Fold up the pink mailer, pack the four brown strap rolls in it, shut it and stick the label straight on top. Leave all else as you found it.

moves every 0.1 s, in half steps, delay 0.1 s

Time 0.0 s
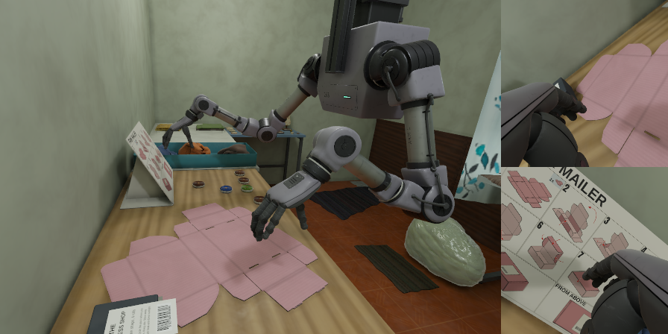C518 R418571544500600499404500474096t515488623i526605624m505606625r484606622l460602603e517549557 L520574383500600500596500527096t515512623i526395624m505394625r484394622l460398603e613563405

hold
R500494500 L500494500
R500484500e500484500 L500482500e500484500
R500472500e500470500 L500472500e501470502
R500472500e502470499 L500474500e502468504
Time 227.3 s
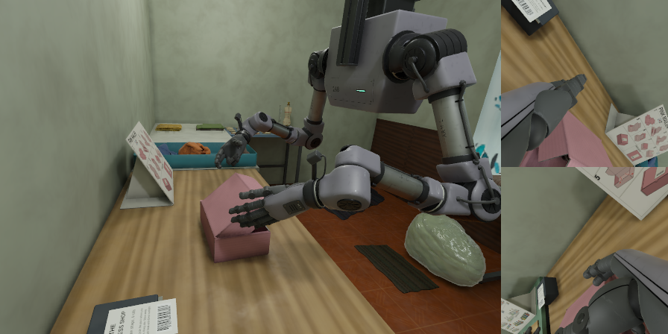C518 R485558476521504402421560485096t525496626i526607623m505608625r489540571l473538567e570555559 L508558404458503591572440536029t556396575i530356597m505347602r480355598l456379587e627554390

Rt493494498l500500495 Ll500498498
Rr500500499l500500496 Ll500498498
hold
Rt499500500
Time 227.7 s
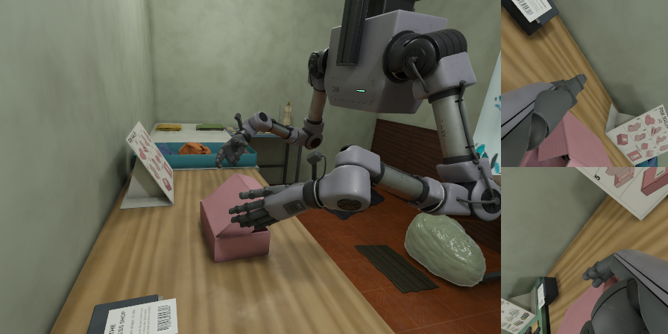C518 R485558476521504402421560485096t515488623i526606624m505606625r489540566l473537560e570555559 L508558404458503591572440536029t556396575i530356597m505347602r480355598l456377585e627554390

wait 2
R498500501
R495500504 L495500503 B499502501
R490500511 L489500510500502500500 B497505502
R486500518 L483500517 B495509502
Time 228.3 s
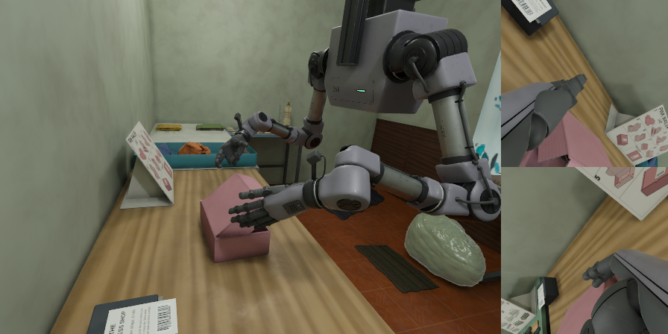C518 R484558476522504402421560485096t515488623i526606624m505606625r489540566l473537560e570555559 L508558404458503591572440536029t556396575i530356597m505347602r480355598l456377585e627554391

R485500520 L483500519 B495511502
R485500520500502500500 L483502519 B495511503
R486500518 L482500517 B495510503
R490500516 L487500515500502500500 B496508502
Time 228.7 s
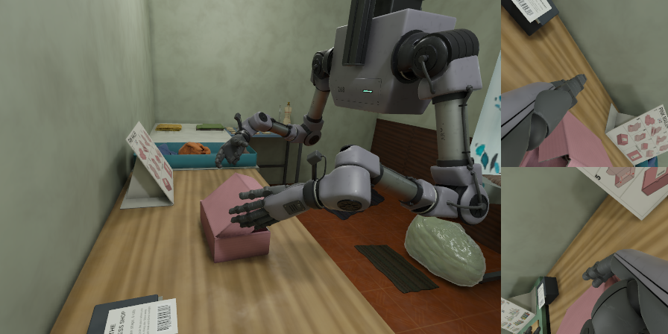C518 R484558475522504402421560485096t515488623i526606624m505606625r489540566l473537560e569551562 L508558404458503591572440536029t556396575i530356597m505347602r480355598l456377585e625558395

R493500510 L493500508
hold
hold
hold
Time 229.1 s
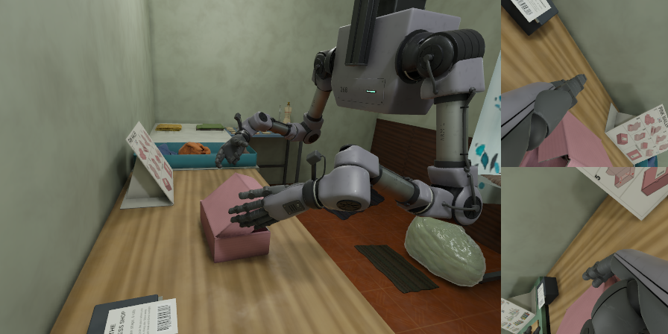C518 R484558476522504402421560485096t515488623i526606624m505606625r489540566l473537560e568549564 L508558404459503591572440535029t556396575i530356597m505347602r480355598l456377585e623560397

hold
hold
R504500498502496514500t500501500i500496501m500498500 L480512490493514503500
R508498494503490530500t500505501i499492501m500495500 L459522477487526506500
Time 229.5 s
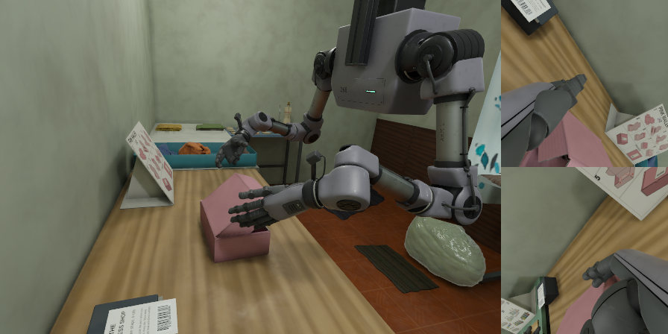C518 R484558476522504403421559485096t515488623i526605624m505606625r489540566l473537560e568549564 L508559404459504591573441535029t556396575i530356597m505347602r480355598l456377585e623560397

R507496490503488534500t500508501i499490501m500492500 L445524468485530509500
R510498493503488534500t500510501i499490500m500490500 L449524471485532509500
R511500495504488536500t500511501i499490500m500489500 L452526472485532509500
R510498493504488536500t500511500i499490500m500489500 L452524472484530508500
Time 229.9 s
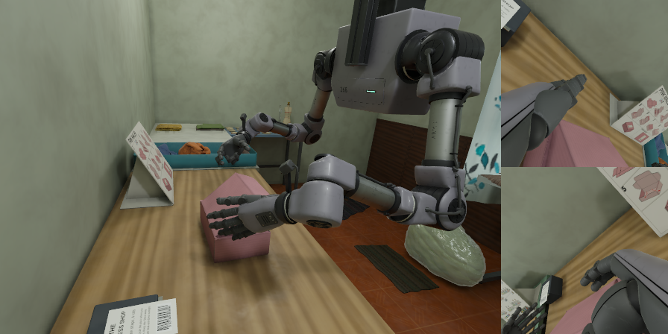C518 R487558474528513405410538479082t515498624i525593626m505597625r489540566l473537560e569550563 L498564399481512597583449522029t556396575i530356597m505347602r480355598l456377585e607559388

R510498493504488536500t500511500i499489500m500489500 L450524473482530508500
R510498493503488534500t500511500i499490500m500489500 L451524475482532508500
R510498493503488534500t500510500i500496500m500490500 L449526475483532510500
R508496494503488534500t500503500i500497500m500495500 L451524475485530509500
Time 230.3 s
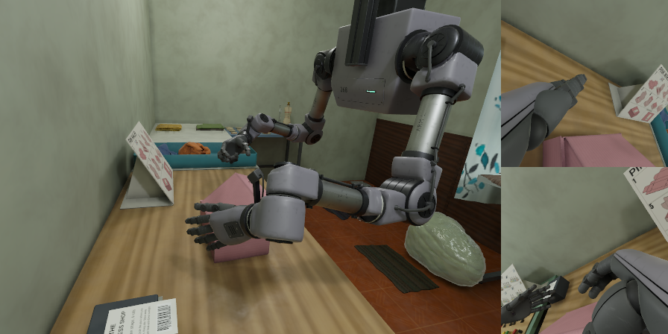C518 R489558473531523408405514471055t515511625i523580626m505583625r489540566l473537560e570550563 L488570393503523597590457508029t556396575i530356597m505347602r480355598l456377585e587554384

R511498495504488536500t500503500i500498500m500497500 L453526480482530508500
R510498493505488533500t500500499 L458526486482530508500
R512498492505488533500t500508499i500495499m500495499r500500498l500501498 L467526496482532508500
R512496492503488534500t500501500i500499500m500499500r500501500l500501500 L476524505482532508500
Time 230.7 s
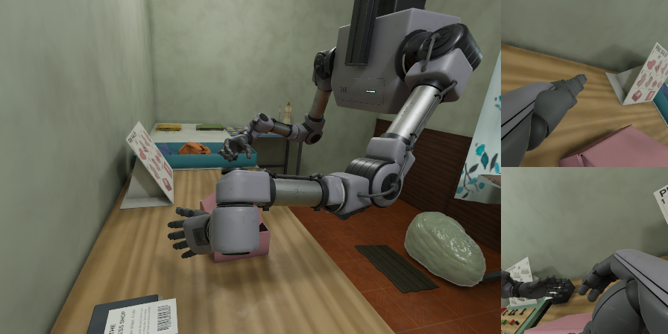C518 R491558472532534411407491463048t515515624i523578626m505578625r489540566l473537560e570550563 L480576389522535591592463491029t556396575i530356597m505347602r480355598l456377585e565543382

R513498494504488536500i500501500 L484524518482532508500
R511498495504488536500r500500501l500500501 L491526528485532509500
R511498495503488534500t500499500 L501524539485530509500
R512498492503488534500 L509522547483530510500
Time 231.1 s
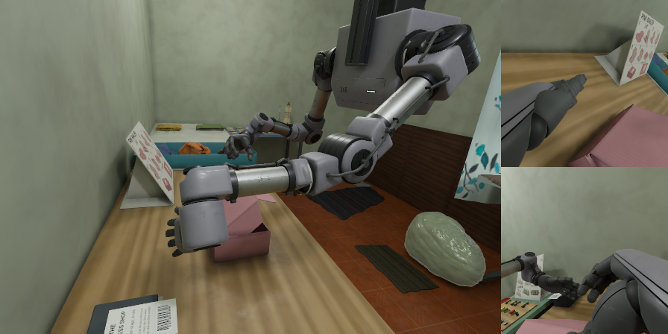C518 R494558470529544415416469455047t515516624i523578625m505577625r489540566l473538560e570550564 L477581393540546579591467474029t556396575i530356597m505347602r480355598l456377585e550532384

R513498494503488534500 L515526555482532508500
R513498494503488534500 L516524557484532508500
R510498493505488533500 L515524559485532509500
R514498491504488536500 L518526562485530509500
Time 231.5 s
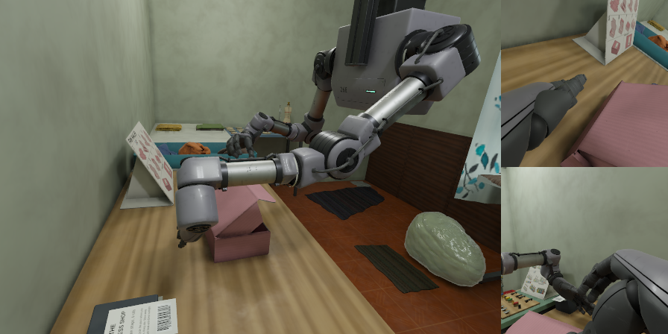C518 R496558469524552418431450448047t515516624i523578625m505577625r489540566l473538560e570550564 L481587404553558562585468457029t556396575i530356597m505347602r480355598l456377585e547532393

R514498493504488536500 L518528558487524506500
R513498494504488536500 L518530549491518504500
R513498494503488534500 L517530536
R514498491503488534500 L517530532
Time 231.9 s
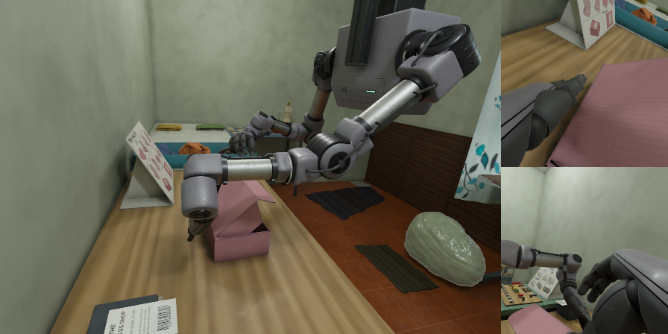C518 R498558468516560421451436441047t515516624i523578625m505577625r489540566l473538560e569550564 L485593414559565547578468447029t556396575i530356597m505347602r480355598l456377585e547536403

R514498493505488533500 L515530528
R512498492505488533500 L513528527
R512500492504488536500 L508518518
R514502487504488536500
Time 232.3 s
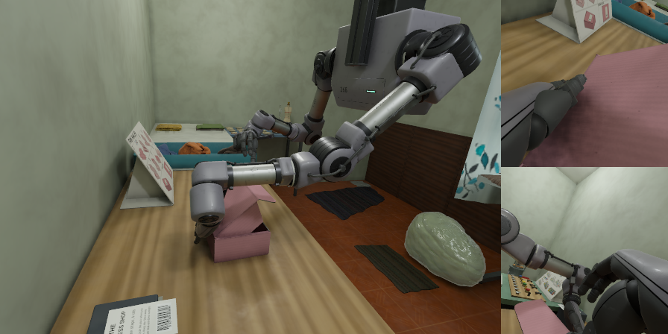C518 R501558466507565424473428436047t515516624i523578625m505577625r489540566l473538560e569550563 L488599420559565548578468447029t556396575i530356597m505347602r480355598l456377585e550539408

R518504467503488534500
R523510445503490530500
R523516421501494517500
R520518411501496506500
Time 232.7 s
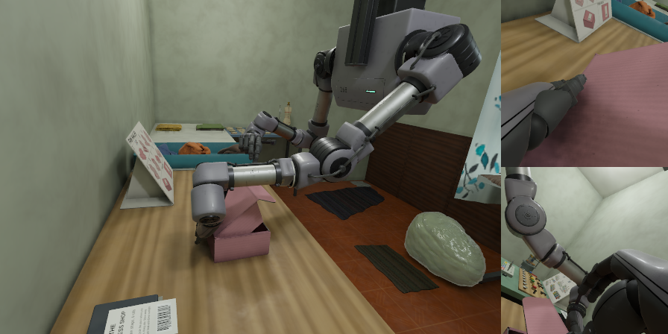C518 R505559458497567426496426433047t515516624i523578625m505577625r489540566l473538560e574556551 L488599420559565547578468447029t556396575i530356597m505347602r480355598l456377585e551540409

R512510437
R505502478
hold
hold
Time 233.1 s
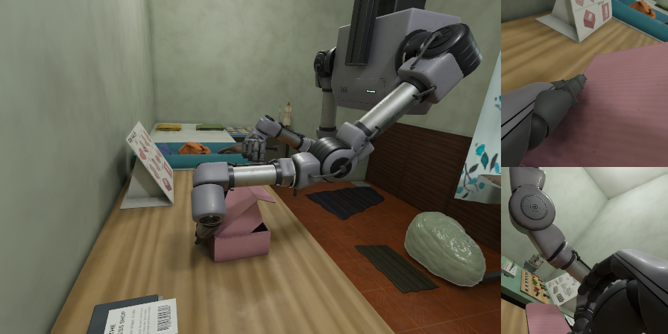C518 R507561448497567426497426433047t515516624i523578625m505577625r489540566l473538560e581562526 L488599420559565548578468447029t556396575i530356597m505347602r480355598l456377585e551540408

hold
hold
R498502501
R496502502
hold
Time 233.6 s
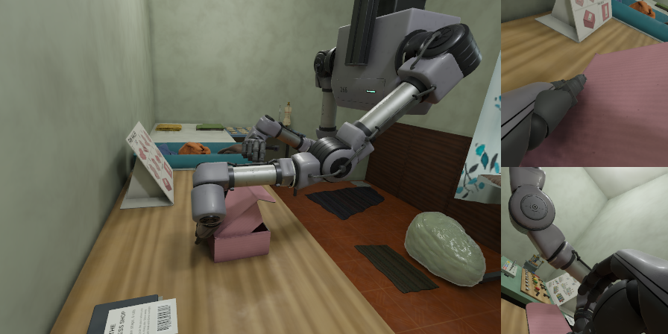C518 R507561448497567426497426433047t515516624i523578625m505577625r489540566l473538560e580562526 L488599420559565548578468447029t556396575i530356597m505347602r480355598l456377585e551540409

hold
hold
R499520498
R497540499
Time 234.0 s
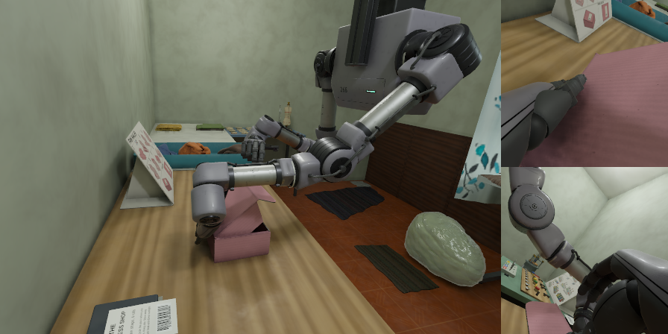C518 R506561448497567426497426433047t515516624i523578625m505577625r489540566l473538560e580562527 L488599420559565548578468447029t556396575i530356597m505347602r480355598l456377585e551540408

R495546498
R495540498
R492536497
R487532495 Li500499499
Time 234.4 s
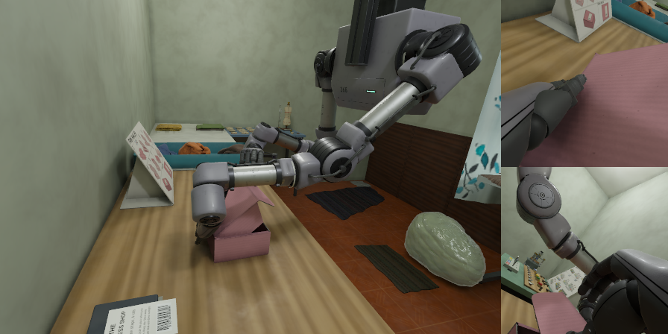C518 R506570447497567426497425433046t516516624i523578625m505578625r489540566l473538560e580562527 L488599420559565548578468447029t556396575i530356597m505347602r480355598l456377585e551540408

R482532495500504500500 Li500499499
R481528493498506501500t498499500
R480526494495510503500
R480524494494514501500t497499500 Li500501501
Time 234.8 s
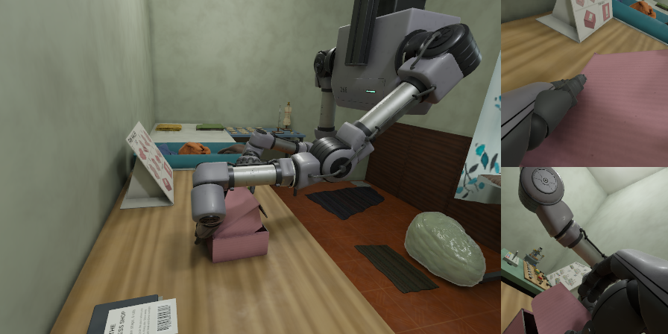C518 R502576447496566425496425434046t517516624i523578625m505577625r489540566l473538560e578562526 L488599420559565548579468447030t556396575i531354594m505347602r480355598l456377585e551540408

R485516496
R495506498498504501500t496498500
Li500503503
Rt495498500 Li499504504
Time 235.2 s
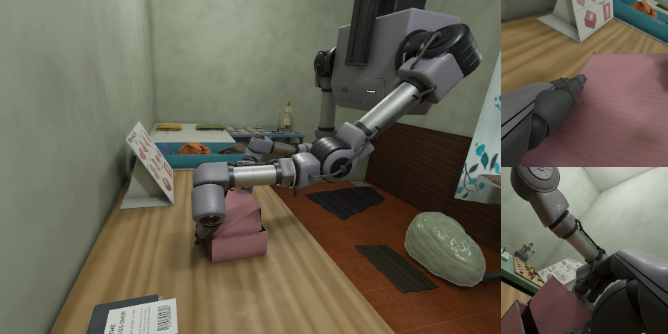C518 R500580446491564424491423436046t517516624i523578625m505578625r489540566l473538560e579562526 L488599420559565548579468447031t556396575i531353593m505347602r480355598l456377585e551540408

R496500497501498502500 Li499505505
R492502493505486502500
R489504490512476501500
R492508493513476500500
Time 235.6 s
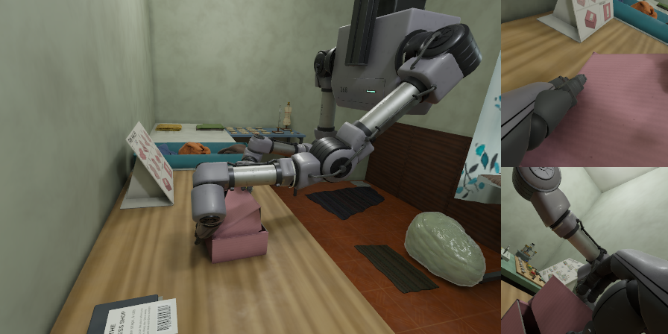C518 R499580445493565425494424435047t515516624i523578625m505577625r489540566l473538560e576562525 L488599420559565548579468448030t556396575i531354593m505347602r480355598l456377585e551540408

R500514496511480499500
R508520498509488500500t496499501 Li499505505
R509522500507496501500 Li499505506
R514522502504506500500i500499500
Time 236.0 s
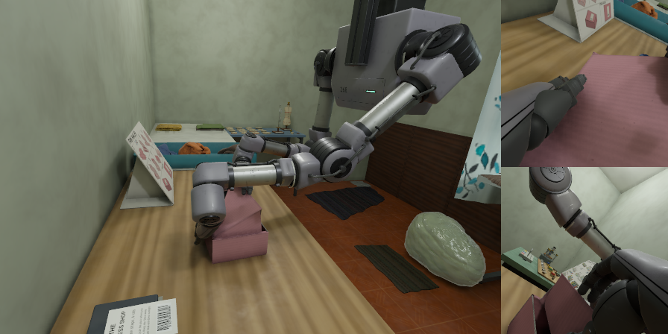C518 R499583445503571430503430429048t515515625i523578625m505577625r489540566l473538560e570562522 L487599420558565548579468448030t556396575i531355594m505347602r480355598l456377585e551540408

R515520504504516500500 Li499505506
R515518504503526501500t496500499 Li499505506
R513518505499530503500 Li499505507
R511522506496526502500t497501499 Li499505507
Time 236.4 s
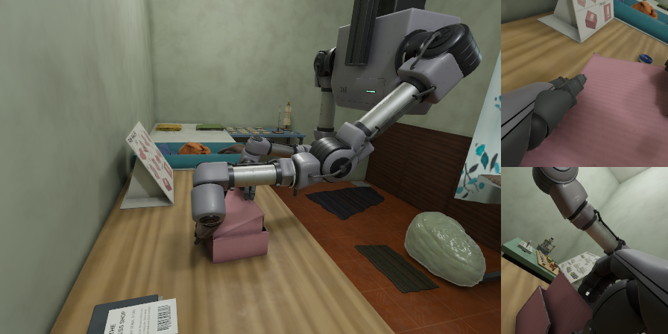C518 R502587445496573432495432427048t514515625i523578625m505578625r489540566l473538560e578562521 L487599420558565548579468448030t556396575i530356595m505347602r480355598l456377585e551540408

R510526507496516502500 Li499507508
R509532505 L504502503500504500500i499506506
R510540502498502501500t499496500i500495500 Li499505506
R509544500497500499500t500490501 Li499506506
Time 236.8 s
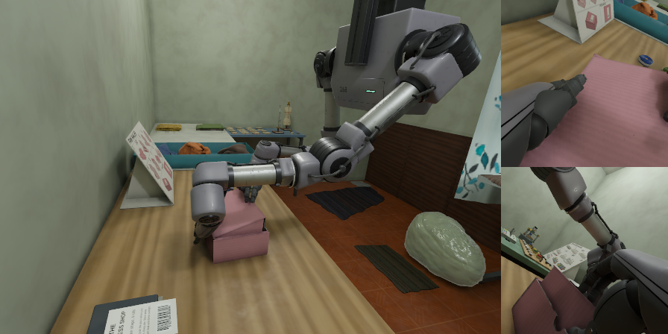C518 R503590447486572431486430430040t513524623i524581626m505578625r489540566l473538560e586561522 L487599420558566548579468448029t556396575i530357598m505347602r480355598l456377585e551540408

R510548498497500499500t500484503i499493500 Li499506506
R508552494497498499500t500477504i499493499 Li499504504
R509556491497498499500t500471505i499492499 Li499505504
R508550489t500464507i499492499 Li499505504
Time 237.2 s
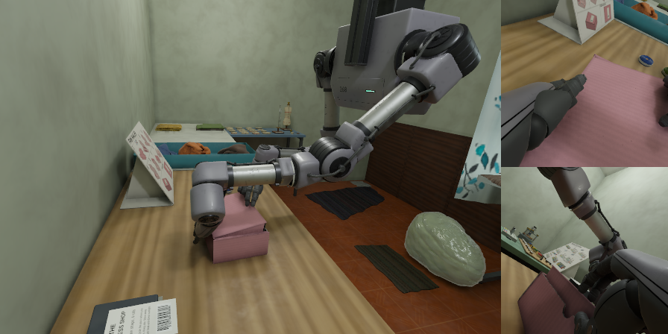C518 R504595448485570430487429431025t515540618i524581626m505579626r489540566l473538560e586561524 L487599420558566548579469448029t556396575i530358598m505347602r480355598l456377585e551540408

Rt499455508i499492499m500498499
Rt499448508i499492499m500497499 Li499504505
Rt500443507i499491499 Li499504505
Rt500441506i499491499m500497500
